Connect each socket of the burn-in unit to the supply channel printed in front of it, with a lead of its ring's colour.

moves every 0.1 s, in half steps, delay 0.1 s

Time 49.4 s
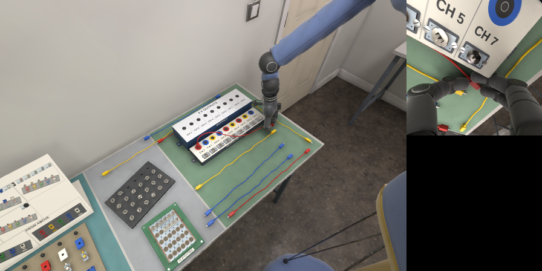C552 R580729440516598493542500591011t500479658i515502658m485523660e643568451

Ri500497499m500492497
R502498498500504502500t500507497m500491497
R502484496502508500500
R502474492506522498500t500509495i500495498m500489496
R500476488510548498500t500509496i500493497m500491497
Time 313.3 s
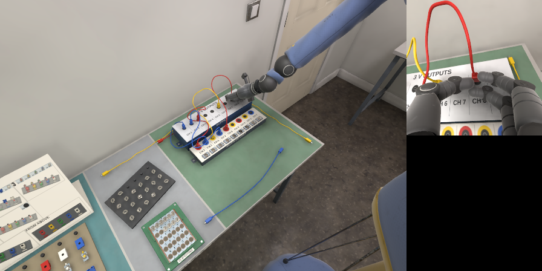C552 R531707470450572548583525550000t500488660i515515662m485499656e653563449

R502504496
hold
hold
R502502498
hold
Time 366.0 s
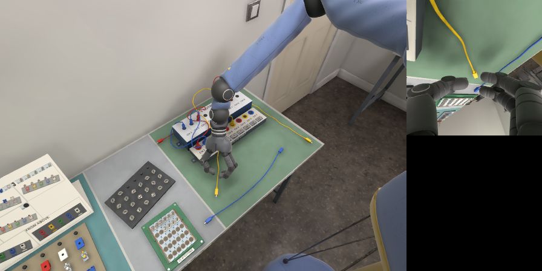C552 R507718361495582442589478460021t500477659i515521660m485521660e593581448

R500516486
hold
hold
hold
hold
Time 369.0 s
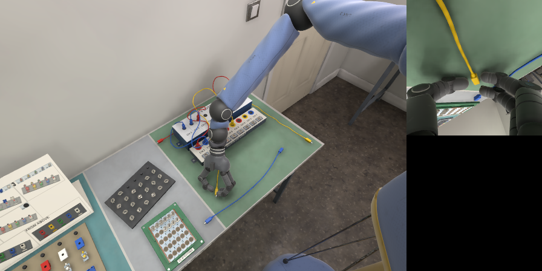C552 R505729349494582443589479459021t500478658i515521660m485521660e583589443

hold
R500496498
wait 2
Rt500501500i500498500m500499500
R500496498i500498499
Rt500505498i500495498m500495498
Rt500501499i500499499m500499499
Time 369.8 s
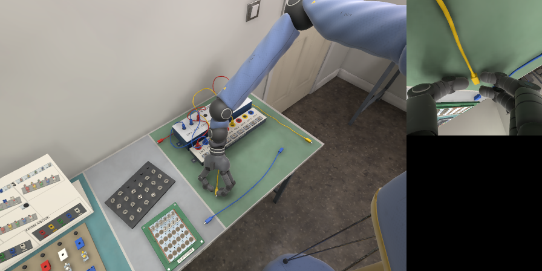C552 R505729349494582443589479459019t500478658i515519660m485520660e583589444

R502496498t500505498i500496499m500496499
Rt500500501i500500501m500500501
Rt500501501i500498501m500498501
Rt500503501i500497501m500496501
Rt500504501i500496501
Ri500495500m500495500
Rt500504500i500495500m500495500
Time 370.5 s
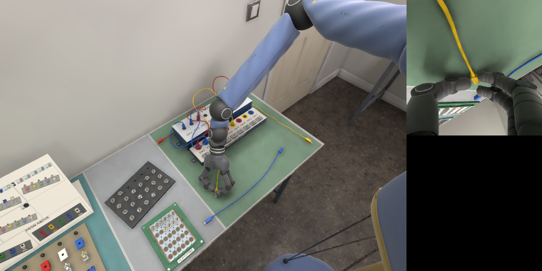C552 R505728349494582443589479459008t500484658i515515660m485515660e583589444

Rt500499500i500500499m500495500
Rm500495500
Rt500503498i500496498m500498499
Rt500512493i500490495m500493495
Rt500518489i500484492m500489492
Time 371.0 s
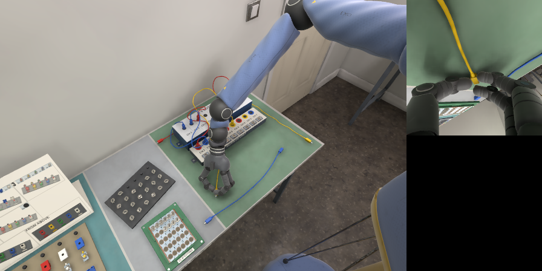C552 R505728349494582443589479459004t500484658i515514660m485508660e583589444

Rt500520487i500481490m500488492
Rt500520487i500479489m500491495
Ri500477487m500493497
Rt500520486
Ri500476487m500493496
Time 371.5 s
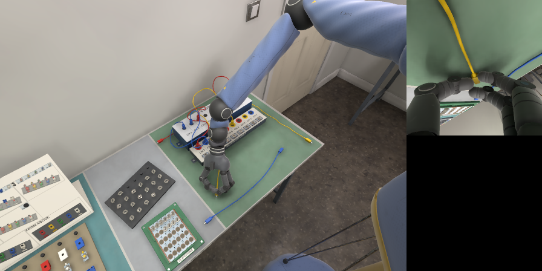C552 R505728349494582443589479459000t500488659i515516662m485500655e583589444

R502494498
R502474498
R502446498t500520486i500475486m500492496
R502416500
R500396504502498502500
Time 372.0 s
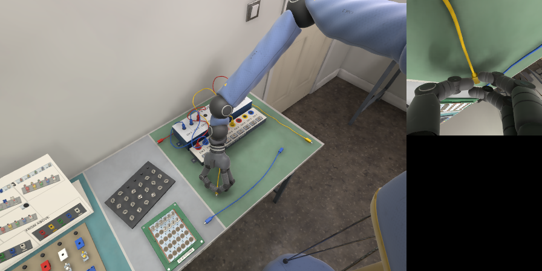C552 R505723349494582443589479459000t500488659i515516662m485500655e585586445

R500386512506494510500t500521484i500474485e543446519
R501382526513490518500e557440520
R503390546525482529500e573444520
R506404568537476541500e591454517
R506426586543472543500e598462515
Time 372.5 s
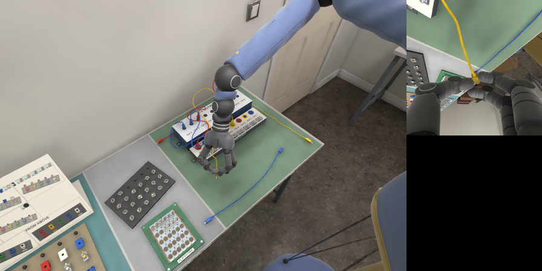C552 R505693356485587452594497465000t500488660i515515662m485499656e601571450

R507444598545470541500
R507460608549470537500
R507472614553470534500
R507480616555470530500
R509486618557472526500
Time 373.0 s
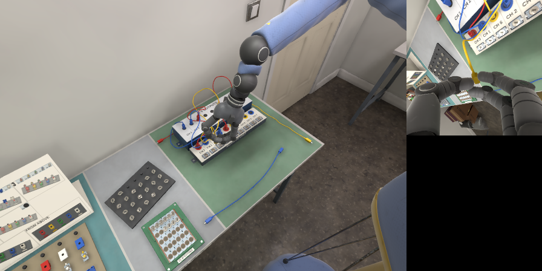C552 R506679385460590484591540501000t500488660i515515662m485499656e627564452

R509494618559474522500
R509504616561476520500
R507512608558478516500
R507518598556480512500
R505534588552484510500
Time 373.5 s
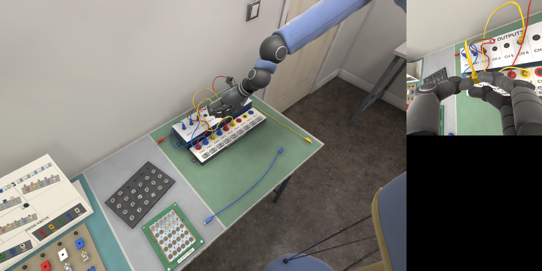C552 R508678418443580519577544547000t500488660i515515662m485499656e647563451

R502554578546488507500
R500566560534492505500
R497570534
R496560514
R496546504
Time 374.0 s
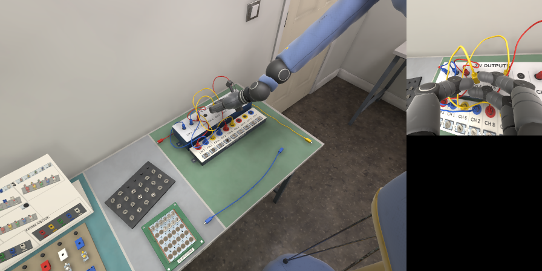C552 R507692437436567538569528567000t500488660i515515662m485499656e643567451

R500528500502500500500
hold
hold
R500498500e492498502
R488500506e482498503
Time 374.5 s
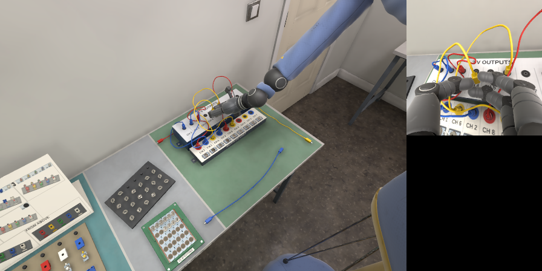C552 R507699438436567538569528567000t500488660i515515662m485499656e639569451

R472502515
R467510519t500521485i500473484m500492494
R467514521
R470514517
R476514511
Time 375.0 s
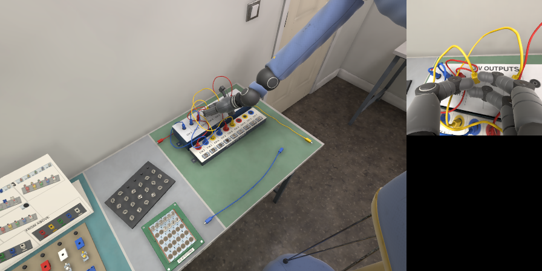C552 R499702443436567538569528567000t500488660i515515663m485499656e632570452

R486514506
R494514502t500522484i500475486
hold
hold
R502498498
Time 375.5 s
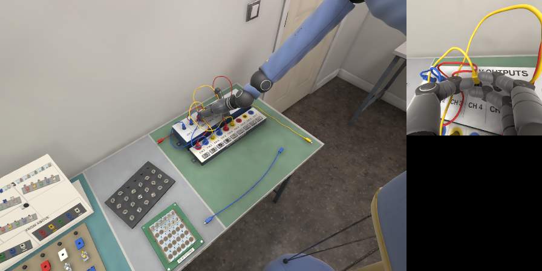C552 R495706445436567538569528567000t500489660i515516663m485499656e627572452

hold
hold
hold
R502500498
R502502498
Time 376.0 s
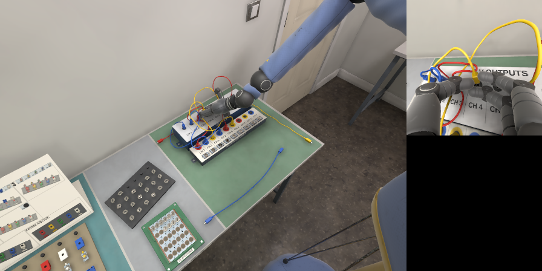C552 R495706445436567538569528567000t500489660i515516663m485499656e626572452

hold
hold
hold
R504500496
hold
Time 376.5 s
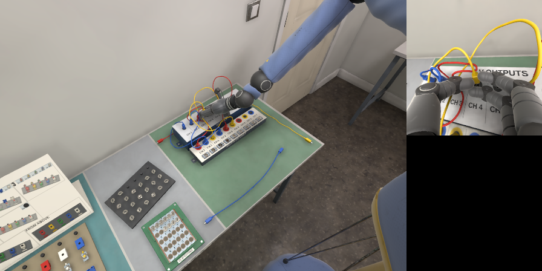C552 R495706445436567538569528567000t500489660i515516663m485499656e626572452

R504500496
R506500496
hold
R506500494500500496500
R506498494500500494500
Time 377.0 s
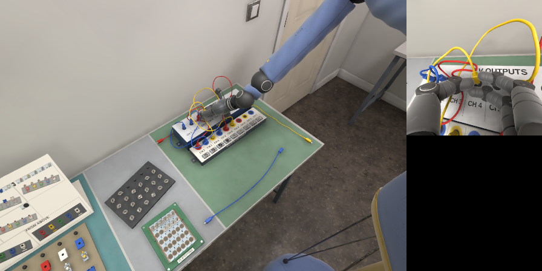C552 R496707444436567538569527567000t500489660i515516663m485499656e627572452

R506498494500500492500
R506498494500500492500
R508500494500500492500
R508500496500500492500
R506498496500500494500
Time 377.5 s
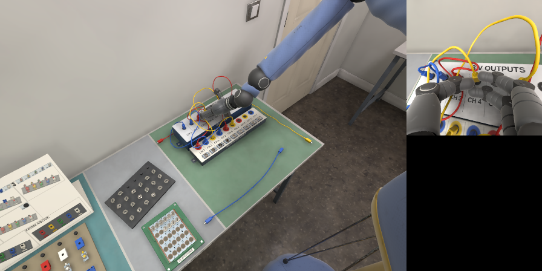C552 R497707443441571538571523567000t500489660i515516663m485499656e626572452

R504500498
hold
hold
hold
R504502498
R504504498
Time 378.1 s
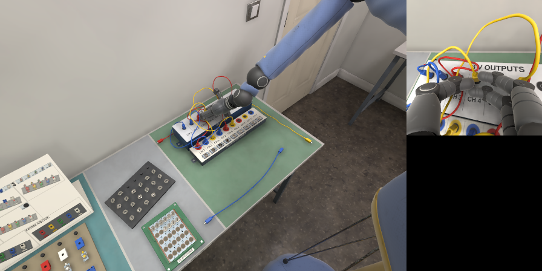C552 R497707443442572538571522567000t500489660i515516663m485499656e626571452

R504506498
R504506498
hold
hold
hold
R504508500
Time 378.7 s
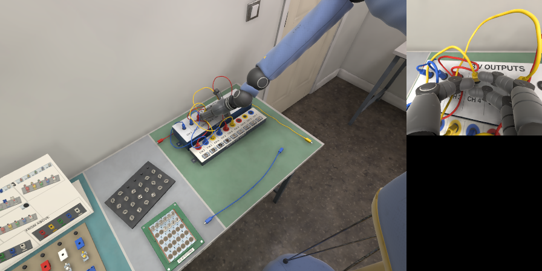C552 R497707443442572538571522567000t500489660i515516663m485499656e625572452

R504510500
R502510498
R502506500500500498500
R500508498496500494500
R500508498492500488500
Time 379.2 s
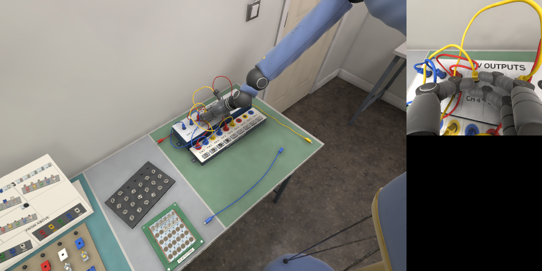C552 R498709443443573537571521567000t500489660i515516663m485499656e625572452

R502508498490500484500
R502506498490502486500
R502506500494502490500
hold
R504506500
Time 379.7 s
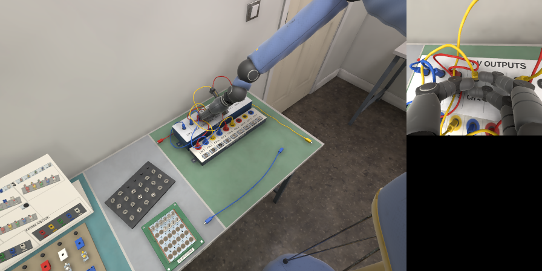C552 R498709443451581532573518565000t500489660i515516663m485499656e622571452

hold
Ri500477487
R504504500t500514489i500482489m500499498
R504500500t500500496i500496494m500513502
R504498500t500489500i500506497m500522504
R504496500t500486501i500508497
R502494498t500487500i500509499m500518504
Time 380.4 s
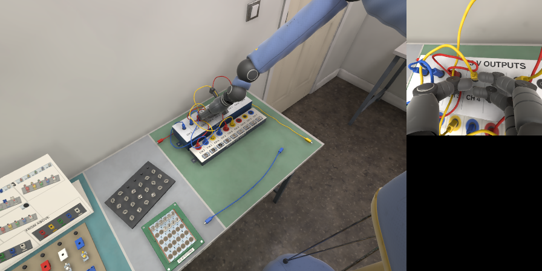C552 R498709443452582532574518565008t500484658i515517660m485510657e622571452

Rt500491499i500504500m500514503
Rt500494499m500512503
R504494496t500497500m500511503
R512472492
R520446483t500501500m500507503
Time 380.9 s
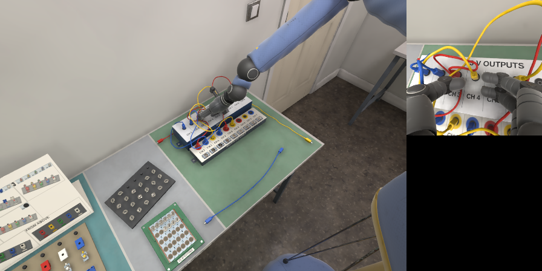C552 R499708443452582532574518565031t500471658i515523660m485526660e623570452

R515418472492508502500t500502500m500498500
R505406466484520500500t500504500m500494499
R477424471474534497500m500493499
R451454477468546495500
R431470482464554495500
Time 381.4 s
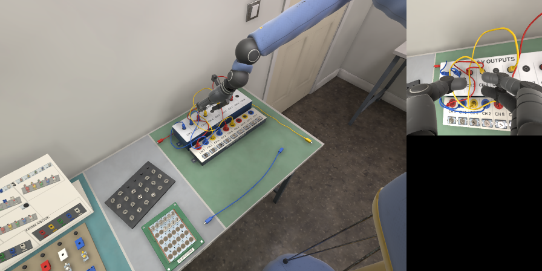C552 R498688436457586528584527547026t500475658i515523660m485524660e628566452

R420480484462560493500
R412484485462566491500
R403492483466570489500e351500478
R397500483468572487500
R395508483472572485500
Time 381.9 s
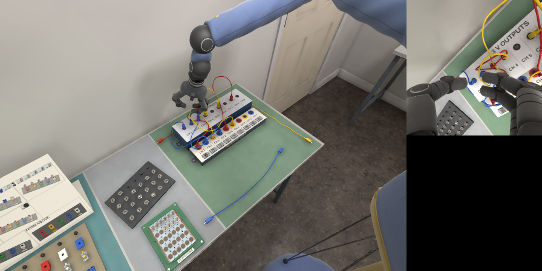C552 R475686432477596515595526481025t500475658i515523660m485523660e597566450

R400520485473572483500
R406540485479568483500
R415560482485562482500
R431580480490548486500
R449594479496526494500
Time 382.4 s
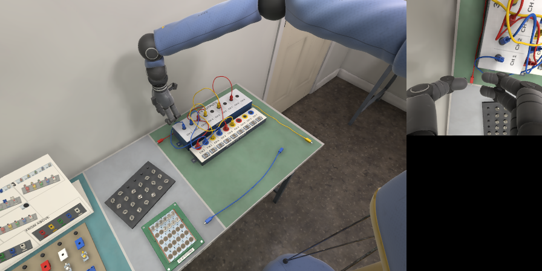C552 R449698428499600501565501424025t500475658i515523660m485523660e556575435

R467598481
R480588485502500502500e453550455
R490570488
R494550490
R498534492502500502500
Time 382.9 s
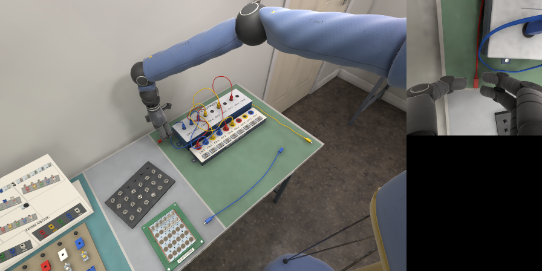C552 R441722424501600499559499420025t500475658i515523660m485523660e540588422

R498512496
hold
hold
hold
hold
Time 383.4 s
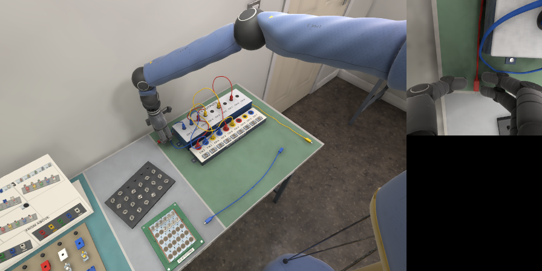C552 R441725423501600500559499420025t500475658i515523660m485523660e539591420

hold
R498502488
R495508480500498500500
R495510482
R496510490502498502500
R498504494
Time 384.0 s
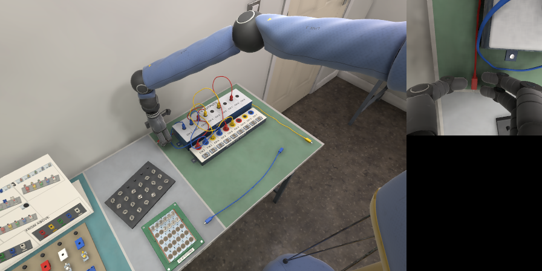C552 R440727421501600500560499420025t500475658i515523660m485523660e537592418

hold
hold
hold
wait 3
R502494496
hold
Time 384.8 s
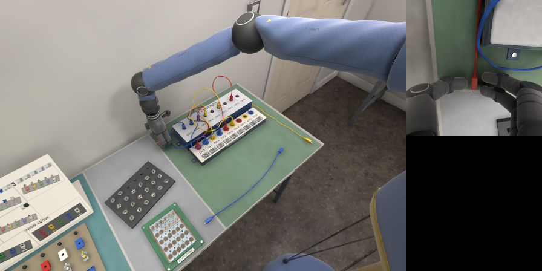C552 R439728420500600500561500421025t500475658i515523660m485523660e537593418

R502496498
hold
hold
R502498496
R500502496
R498506494
